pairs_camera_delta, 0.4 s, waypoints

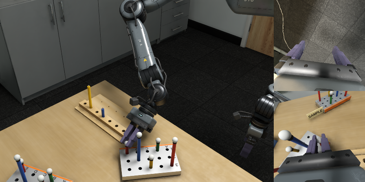R -36 185 1047, -55 82 -13, -73 -40 55, 17. L 453 231 1204, -17 82 54, 45 -42 79, 94. Base. Camera 1594, 1 -81 -59

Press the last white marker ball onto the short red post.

R: position x=+1 y=-1 z=+1 rotation rx=+1.5 ry=-0.1 rz=-0.7 grip=+14 | L: position x=+2 y=-1 z=+1 rotation rx=+0.1 ry=+0.0 rz=-0.1 | base forward=+0 left=+0 turn_left=+0.0
